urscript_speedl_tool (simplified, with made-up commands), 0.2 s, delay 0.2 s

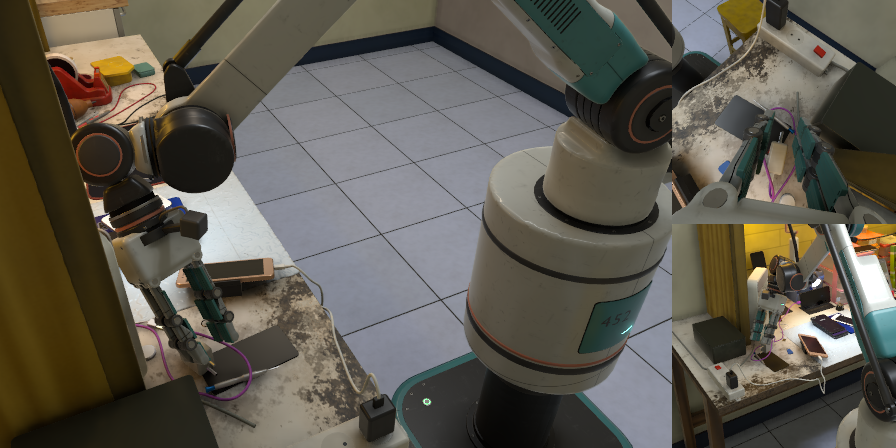R -163 553 505, 41 85 -34, -64 0 -77, 34. Camera 629, 0 60 80, 100 0 0

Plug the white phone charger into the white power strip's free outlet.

speedl(in_tool([-0.042, -0.002, 0.031, 0.00, 0.00, 0.00]), a=5)
rq_move(183)
